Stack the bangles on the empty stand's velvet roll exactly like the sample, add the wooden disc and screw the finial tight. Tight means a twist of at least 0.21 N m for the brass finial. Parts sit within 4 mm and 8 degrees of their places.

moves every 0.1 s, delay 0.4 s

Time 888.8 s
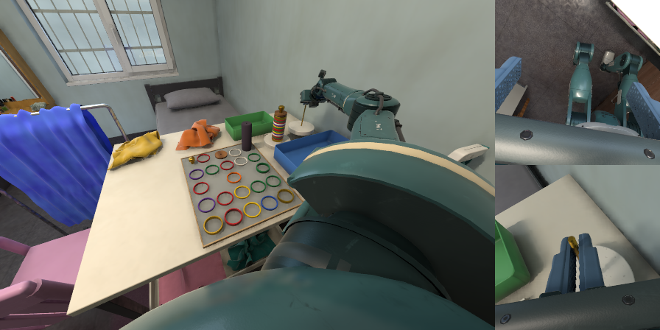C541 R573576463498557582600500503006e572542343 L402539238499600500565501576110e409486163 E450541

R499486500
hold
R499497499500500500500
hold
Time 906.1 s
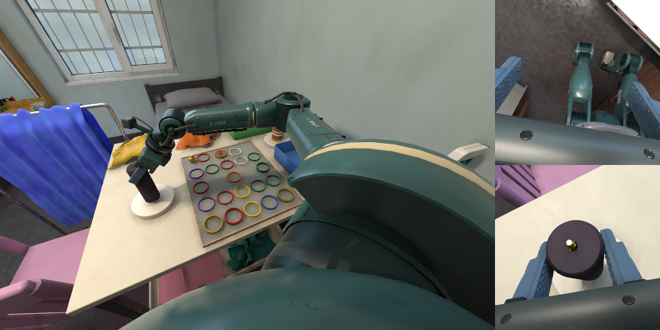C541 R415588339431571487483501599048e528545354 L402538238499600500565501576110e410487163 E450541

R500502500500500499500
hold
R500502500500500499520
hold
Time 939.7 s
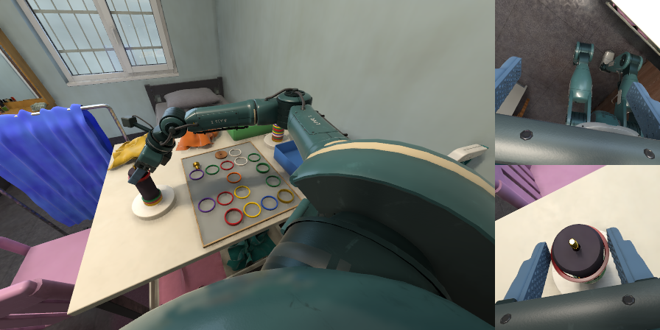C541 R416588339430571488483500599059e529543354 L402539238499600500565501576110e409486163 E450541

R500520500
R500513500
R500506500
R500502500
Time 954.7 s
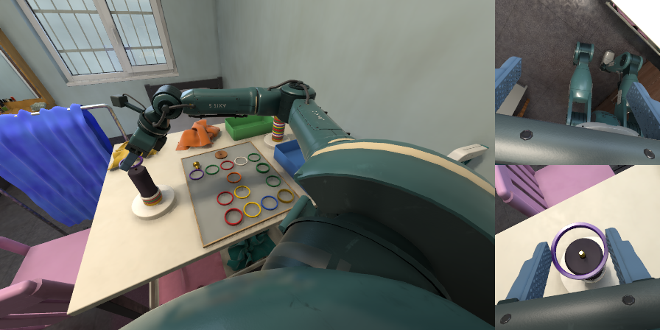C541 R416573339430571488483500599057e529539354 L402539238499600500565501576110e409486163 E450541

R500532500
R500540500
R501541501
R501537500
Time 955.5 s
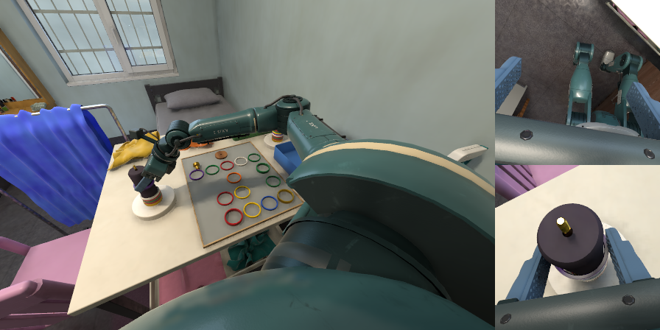C541 R416595339430571488483500599057e529547353 L402539238499600500565501576110e409487163 E450541

hold
R500501500500500499514
R500500500500500499510
R500500500
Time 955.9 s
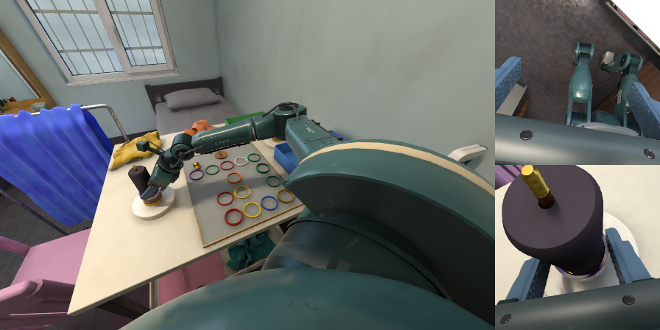C541 R416605339430570488483500599057e528551353 L402539238499600500565501576110e409487163 E450541

hold
R503500500
R517497502
R533495505500499500500
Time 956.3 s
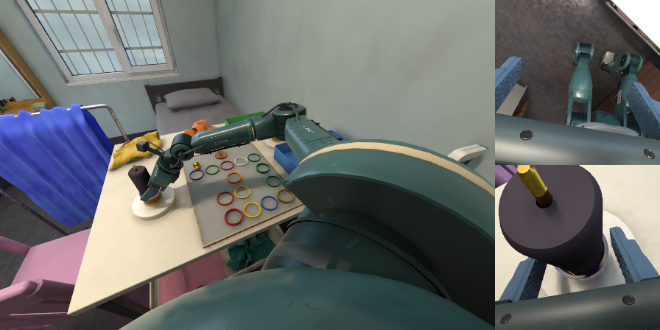C541 R416605339431571488483500599066e528551353 L402539238499600500565501576110e409487163 E450541

R545496508500495501500
R549499508500489500500
R549503507500484500500
R547504506500481500500
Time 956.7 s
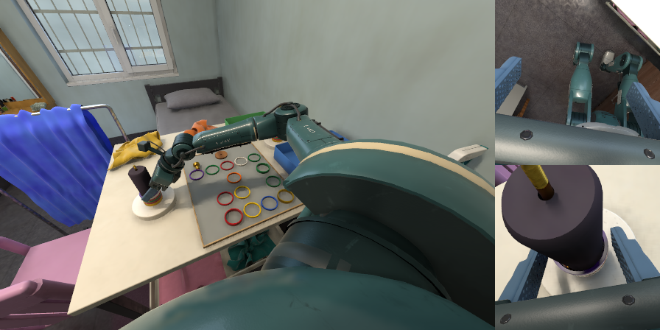C541 R419605339431571488483500599067e531550353 L402539238499600500565501576110e409487163 E450541

R547505506500480500500
R547505506500479500500
R547506506499479500500
R548505506499480499500
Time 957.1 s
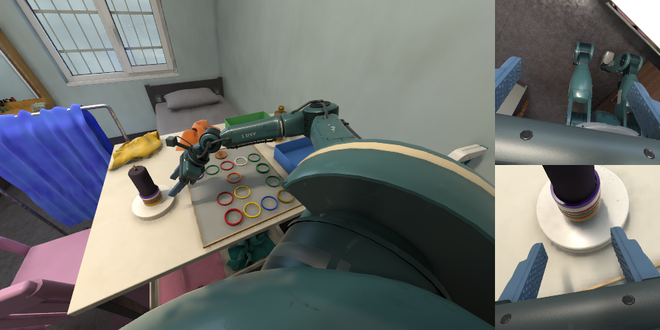C541 R439604343433571479470500595067e549549352 L402539238499600500565501576110e409487163 E450541

R549505506500480499500
R550506507500480500500
R553507508500480500500
R554508508500482499500
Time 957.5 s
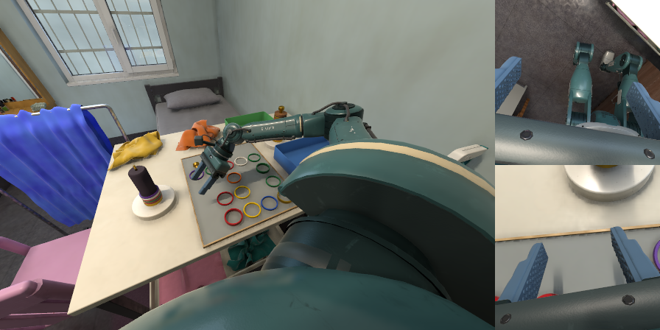C541 R456606345440571463447500585067e562549348 L402539238499600500565501576110e409487163 E450541

R548507507500485499500
R537506505500489499500
R520503503
R507501501500498500500
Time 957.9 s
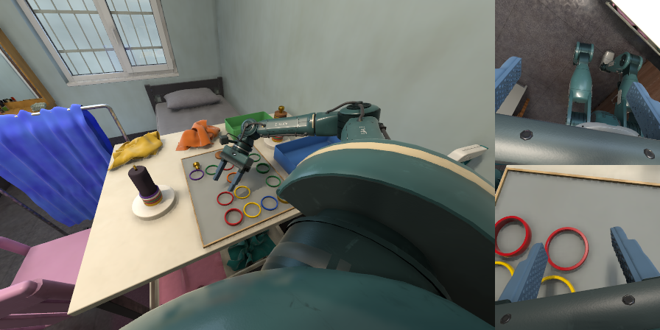C541 R480608348455571446423500564067e569547345 L402539238499600500565501576110e409487163 E450541

hold
hold
R496509495
R492517492
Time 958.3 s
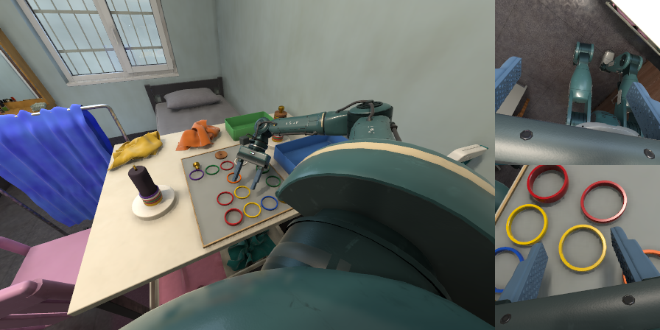C541 R495611350464571439414500551067e573546343 L402539238499600500565501576110e409487163 E450541

R493519493
R497515497
R500509499
R500504500
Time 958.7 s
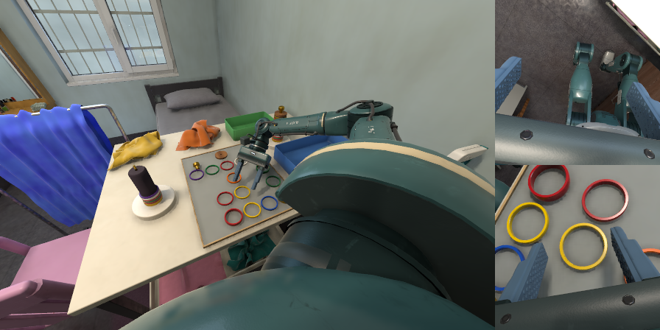C541 R495612350464571439414500550067e572546343 L402539238499600500565501576110e409487163 E450541

hold
hold
R500500500500500500483
hold
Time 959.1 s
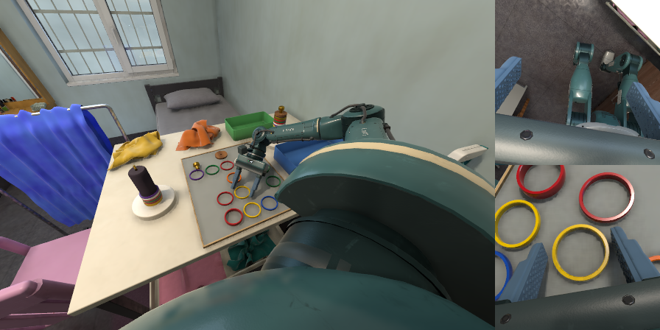C541 R494618348465571439413500550067e571548344 L402539238499600500565501576110e409487163 E450541

hold
hold
hold
hold
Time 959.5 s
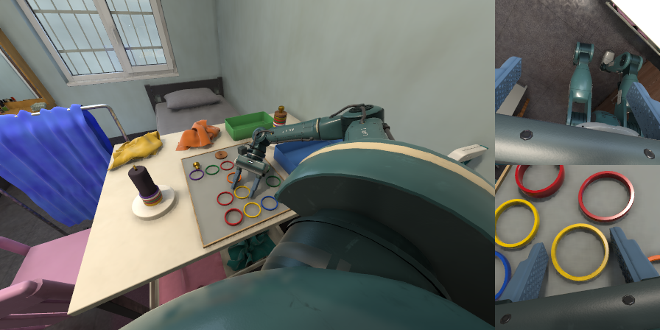C541 R493618348464571439414500550061e570548344 L402539238499600500565501576110e409487163 E450541

R497485500
R492470499500502500500
R478464498500508500500
R464467495499514500500
R456469494499517500500
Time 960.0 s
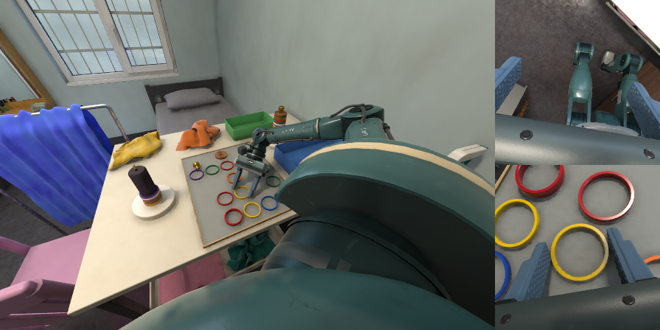C541 R493618348465571439414500550060e570548344 L402539238499600500565501576110e409487163 E450541

R453470494500517500500e491497506
R453470495500517500500e488496507
R453470495500517501500e485496508
R454471495500518501500
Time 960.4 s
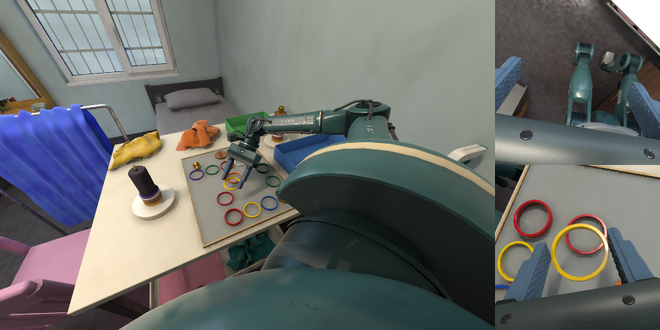C541 R482604347457571444421501562060e571546343 L402539238499600500565501576110e409487163 E450541

R454471495500518501500
R454471496500518500500
R453471495500518500500
R452475495500518500500
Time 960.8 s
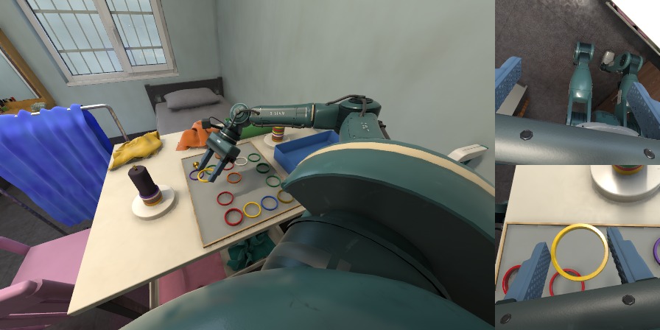C541 R463591344444571457439500579060e566545346 L402539238499600500565501576110e409487163 E450541

R450480495500517501500
R449486495500514501500
R450492494500511500500
R458497495500508500500
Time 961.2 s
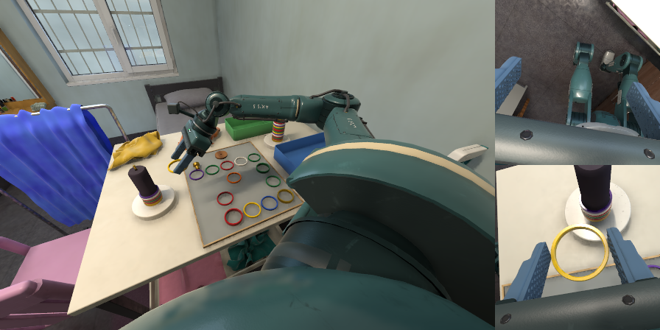C541 R443579342435571473461500592060e556543351 L402539238499600500565501576110e409486163 E450541

R468501496500506500500
R483502499
hold
hold
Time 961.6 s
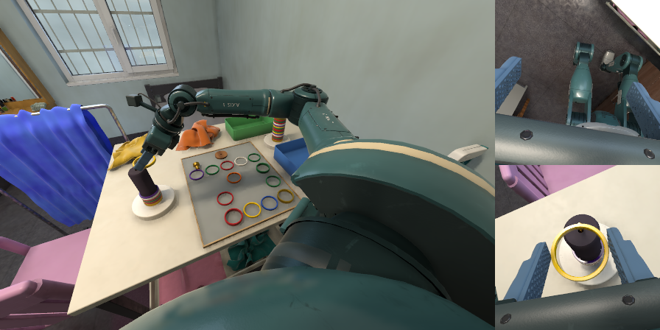C541 R422574339431571485479500598060e537541354 L402539238499600500565501576110e409486163 E450541

hold
R501511500e501500501
R501523500
R501527500
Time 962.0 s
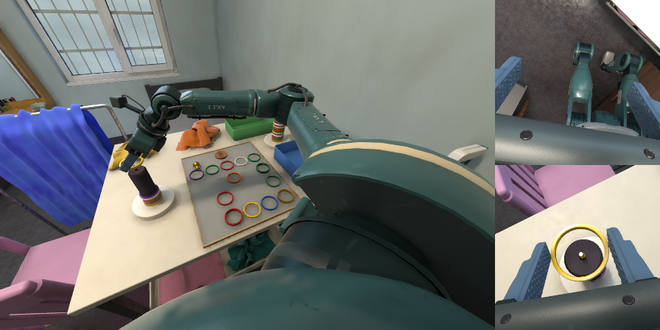C541 R416574339431571488483500598060e529540354 L402539238499600500565501576110e409486163 E450541

R501526500
R500531500
R500539500
R500539500
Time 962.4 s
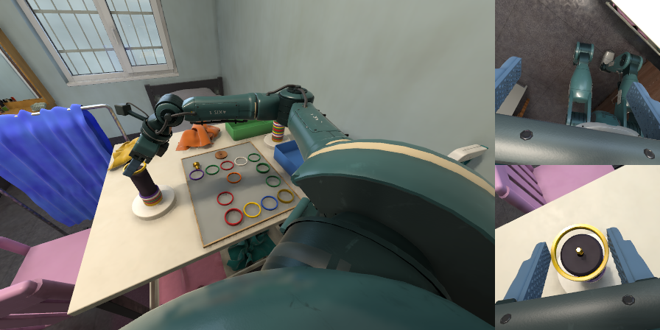C541 R416580339431571488483500598060e529541354 L402539238499600500565501576110e409487163 E450541

R501533500
R501523500
R500515500
R500507500
